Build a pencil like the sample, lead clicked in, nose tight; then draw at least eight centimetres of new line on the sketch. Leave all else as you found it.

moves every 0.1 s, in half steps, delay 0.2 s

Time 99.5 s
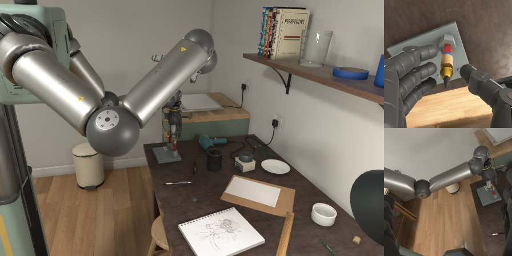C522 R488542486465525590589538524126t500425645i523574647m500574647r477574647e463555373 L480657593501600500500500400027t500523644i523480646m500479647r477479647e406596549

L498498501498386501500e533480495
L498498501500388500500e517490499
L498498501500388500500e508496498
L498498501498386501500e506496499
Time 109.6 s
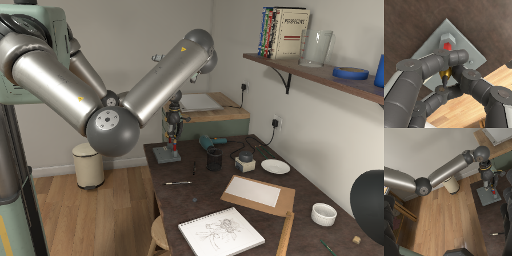C522 R488542486465525590589538524126t500425645i523574647m500574647r477574647e463555373 L480657593501600500448501415015t500513644i523511638m500481648r477514637e404596554

L493508499494486465500t500511501i500477506r500477506
L491510500496482455500t500506501i500483504m500497500r500480504e430532478
L489510501497480451500t500501500i500490502m500500499e416532478
L491512500494478450500t500499500m500502500e415526479
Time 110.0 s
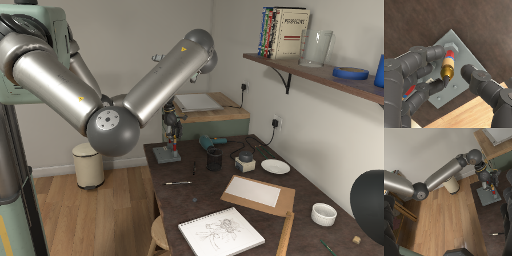C522 R488542487465525590589538524126t500425645i523574647m500574647r477574647e463555373 L480658593521598499457508410035t500525645i523485645m500473647r477487645e397600550

L493514499493478448500m500503500r500496501e412522473
L493514499495478447500m500503500
L493514499495478447500
L493516499496478449500
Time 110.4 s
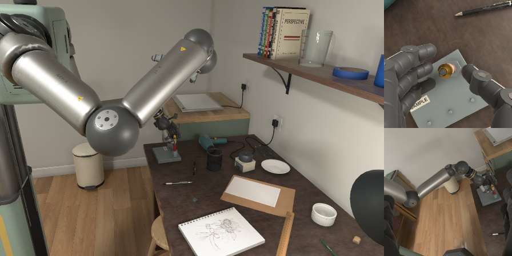C522 R488542486465525590589538524126t500425645i523574647m500574647r477574647e463555373 L479661593556583501477517404033t500525645i523478647m500475647r477478647e378606544

L493516499496478449500
L493516499496478449500
L495518498495478447500
L496518497495478447500
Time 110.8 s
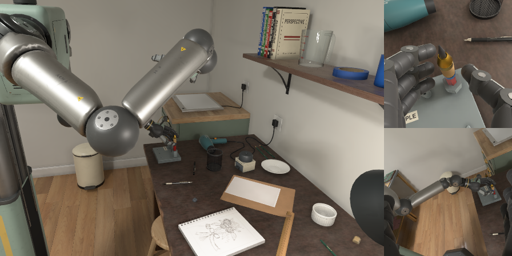C522 R488542486465525590589538524126t500425645i523574647m500574647r477574647e463555373 L478664592582556510500517401031t500525645i523478647m500476647r477477647e368608533

L498516496496480449500
L498516496495480452500
L499512498496480453500
L499508498496484464500
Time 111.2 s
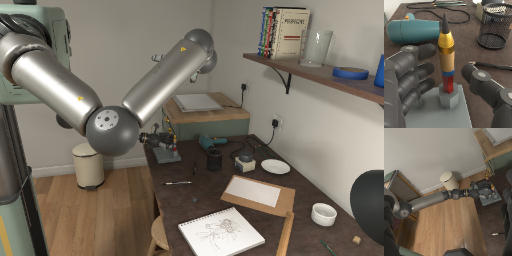C522 R488542486465525590589538524126t500425645i523574647m500574647r477574647e463555373 L478668592595522522521509403031t500525645i523478647m500476647r477477647e369608528

L498504501497490475500
L498500501498496487500
hold
hold
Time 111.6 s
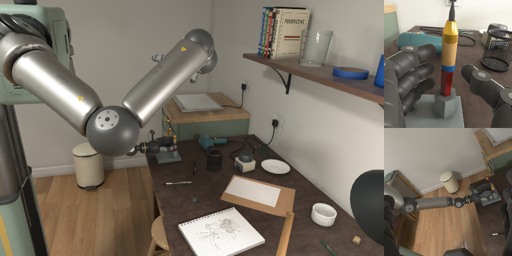C522 R488542486465525590589538524126t500425645i523574647m500574647r477574647e463555373 L478669592595500532532500405031t500525645i523478647m500476647r477477647e375608535

hold
hold
hold
L500500500
hold
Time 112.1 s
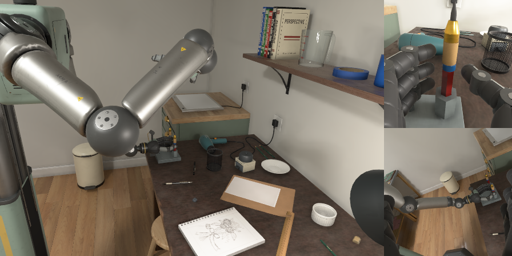C522 R488542486465525590589538524126t500425645i523574647m500574647r477574647e463555373 L478669592595500532532500405031t500525645i523478647m500476647r477477647e376608536

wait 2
L500500500
Lt500498500i500502500m500502500r500502500
L500498500t500495500i500505500m500505500r500506500
Lm500505500
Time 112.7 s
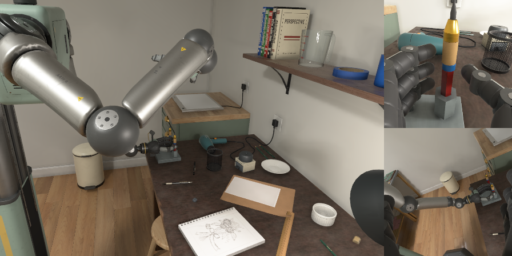C522 R488542486465525590589538524126t500425645i523574647m500574647r477574647e463555373 L478669592595500532532500405031t500525645i523478647m500476647r477477647e376607536

Lt500495500i500505500m500505500r500506500
Lt500495500i500505500m500505500r500506500
Lt500495500i500505500m500505500r500506500
Lt500495500i500505500m500505500r500506500
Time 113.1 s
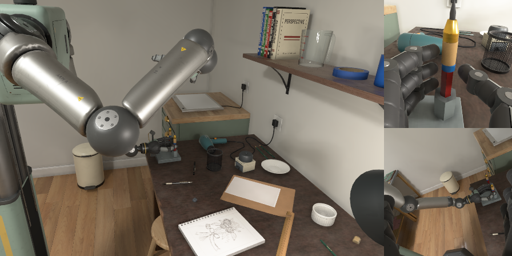C522 R488542486465525590589538524126t500425645i523574647m500574647r477574647e463555373 L479669592595500532532500405022t500521645i523482647m500481647r477483647e376607536

Lt500495500i500505500m500505500r500501500
Lt500495500i500501500m500505500
Lt500501500m500506500r500500499
Lt500490495i500507497m500505497r500508497
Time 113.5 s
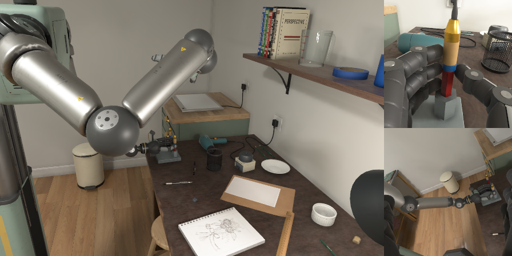C522 R488542486465525590589538524126t500425645i523574647m500574647r477574647e463555373 L479669592595500532532500405012t500516645i523486647m500487647r477487647e376607536

Lt500479490i500513495m500511495r500514495
Lt500471484i500517493m500515493r500518493
hold
Lm500515493
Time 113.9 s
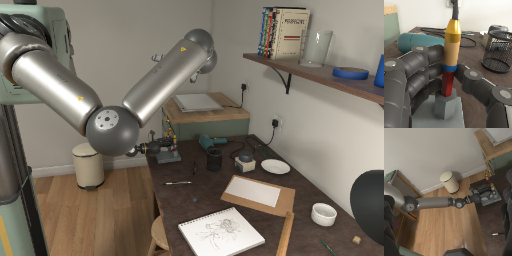C522 R488542486465525590589538524126t500425645i523574647m500574647r477574647e463555373 L479669592595500532532500405009t500515645i523488646m500488647r477488647e376607536

Lt500474485
hold
L499496498
L499486498
